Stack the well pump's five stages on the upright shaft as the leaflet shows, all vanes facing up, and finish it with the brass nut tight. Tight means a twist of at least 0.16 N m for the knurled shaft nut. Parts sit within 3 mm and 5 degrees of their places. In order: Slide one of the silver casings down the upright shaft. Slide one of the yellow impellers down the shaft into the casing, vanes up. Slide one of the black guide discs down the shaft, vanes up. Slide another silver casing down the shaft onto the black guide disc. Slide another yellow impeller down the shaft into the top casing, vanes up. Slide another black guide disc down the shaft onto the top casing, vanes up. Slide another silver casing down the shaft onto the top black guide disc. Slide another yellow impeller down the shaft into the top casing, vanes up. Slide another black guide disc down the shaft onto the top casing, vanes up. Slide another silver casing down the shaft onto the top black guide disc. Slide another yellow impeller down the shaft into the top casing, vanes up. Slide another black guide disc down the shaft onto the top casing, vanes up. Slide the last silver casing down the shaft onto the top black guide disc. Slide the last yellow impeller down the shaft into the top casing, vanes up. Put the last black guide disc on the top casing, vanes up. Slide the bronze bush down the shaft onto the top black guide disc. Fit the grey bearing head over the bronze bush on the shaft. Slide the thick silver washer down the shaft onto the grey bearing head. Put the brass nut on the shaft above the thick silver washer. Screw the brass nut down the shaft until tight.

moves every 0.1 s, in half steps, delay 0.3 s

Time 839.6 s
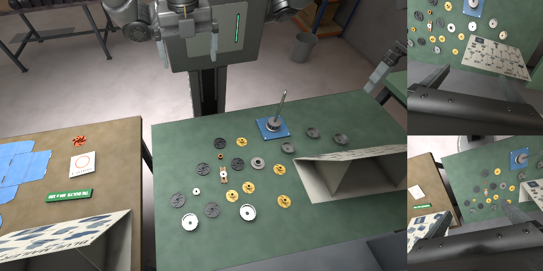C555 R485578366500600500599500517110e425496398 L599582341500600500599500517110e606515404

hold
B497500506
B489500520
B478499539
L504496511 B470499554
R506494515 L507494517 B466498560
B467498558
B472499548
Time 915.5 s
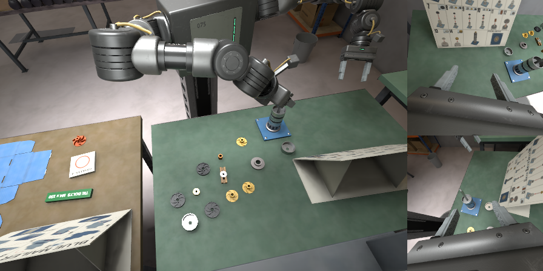C555 R553617372558571541558500418076e445561355 L644646420485571431402499520076e645601530

R498498503 B468501474
B483500486
L507506493
L504506493
R502502497
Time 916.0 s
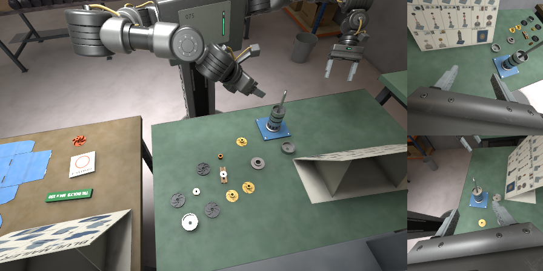C555 R532616385562571533548499412076e426561377 L628645422478570433405500531076e643601530

hold
L497496505
hold
hold
hold
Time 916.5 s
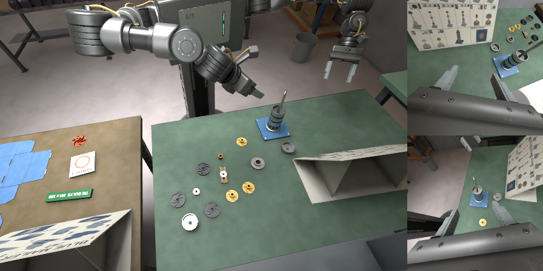C555 R533617384562571534548500412076e427561377 L629646422478571433405500531076e643601530

hold
hold
R494524498500500500460
R492554495500500500460
R486584491500500500460
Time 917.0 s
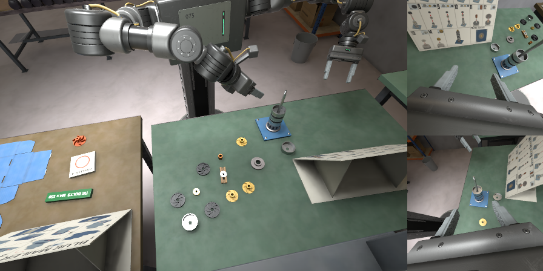C555 R533617384562571534548500412076e426561377 L629646422478571433405500531076e643601530

R482600491500500500468
R479610492
R480610490
R480612490
R480612490e500566488
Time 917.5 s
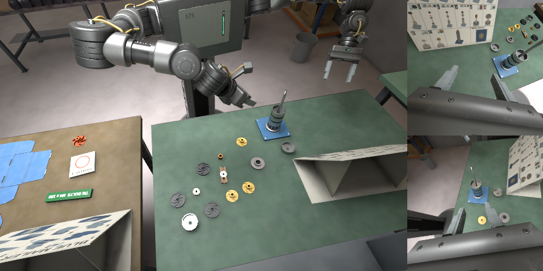C555 R531634382562571534548500412034e425573373 L629646422478571433405500531076e643601530

R480610490e501562491
R482608491e504562493
R485610493
R489606495
R496586500
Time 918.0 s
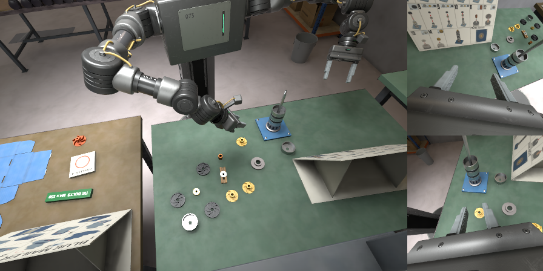C555 R526662380562571534548500412034e425589370 L629646422478571433405500531076e643601530

R503560502
R505532503
R503512502
hold
hold
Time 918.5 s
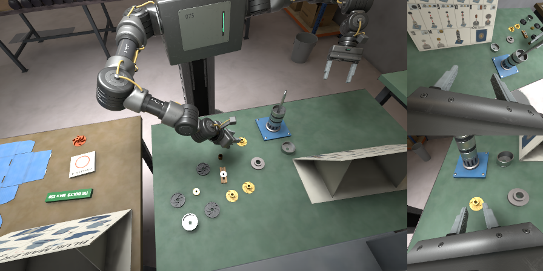C555 R525683379562571534548500412034e428602370 L629646422478571433405500531076e643601530

hold
R512512507
R524528515500498500500
R532538520
R533538519
R528530515
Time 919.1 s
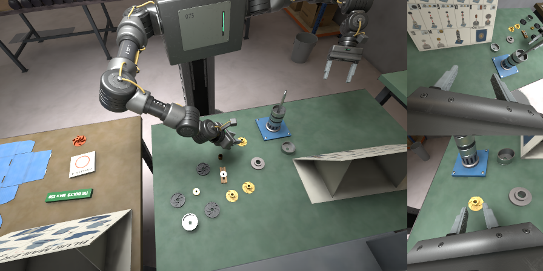C555 R526686380562571534548500412034e430604370 L629646422478571433405500531076e643601530

R521524511
R510512506
hold
R500500500
hold
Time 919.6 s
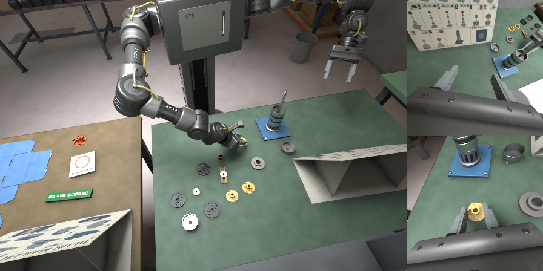C555 R533693384562571535549500413034e437610371 L629646422478571433405500531076e643601530

hold
R500500500500500500466
hold
hold
hold
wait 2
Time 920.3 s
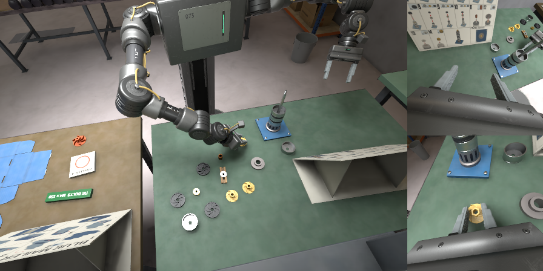C555 R533694384562571534549500413017e437610371 L629646422478571433405500531076e643601530

R500486500
R500464500
R505436503500498500500
R514412509500494500500
R525402513500492500500
R536400518500492500500
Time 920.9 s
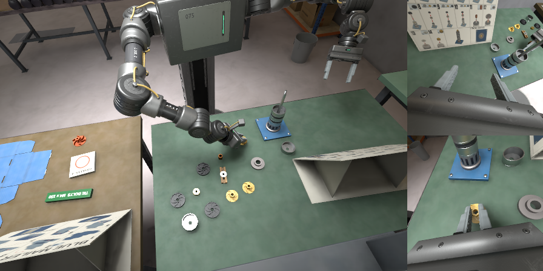C555 R534687384562571534549500413016e436606370 L629646422478571433405500531076e643601530

R543406522500492500500e536432506
R549404524500492500500e541434510
R552408523500492500500
R551410525500492500500
R551406525500492500500
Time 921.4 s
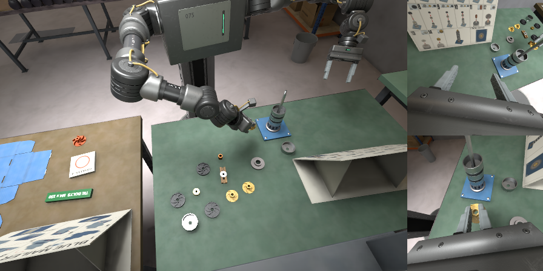C555 R543663389559571538555500416016e442589371 L629646422478571433405500531076e643601530

R551408525500492500500
R551410525500492500500
R553410524500492500500
R560422529501494498500
R571444533501494498500
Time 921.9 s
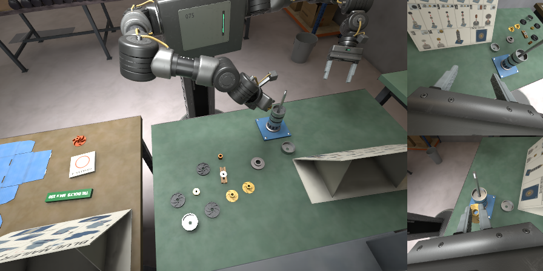C555 R555640395556571542560500420016e453576375 L629646422478571433405500531076e643601530

R565478532500494500500
R547510523
R526522512
R508516503
hold
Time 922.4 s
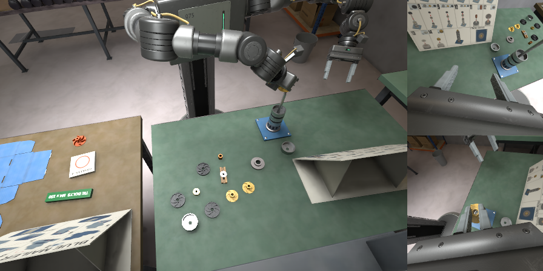C555 R570630402554571545564500424016e468571382 L629646422478571433405500531076e643601530

R497500501
hold
hold
hold
R501504503500498500500
